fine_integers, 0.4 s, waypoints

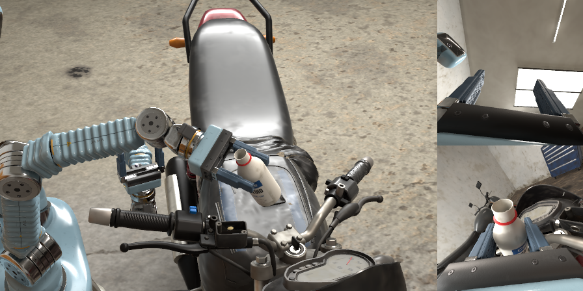R 503 -557 1106, 69 -71 -14, -69 -59 -43, 53. L 379 -55 837, 0 0 100, 99 12 0, 94. Camera 82 -1582 1961, 26 77 -58, 95 -31 1
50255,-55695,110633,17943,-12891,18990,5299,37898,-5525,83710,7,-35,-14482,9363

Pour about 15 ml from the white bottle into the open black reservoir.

50401,-59050,110516,15218,-16792,19570,4734,37904,-5533,83705,-8,-45,-14483,9363
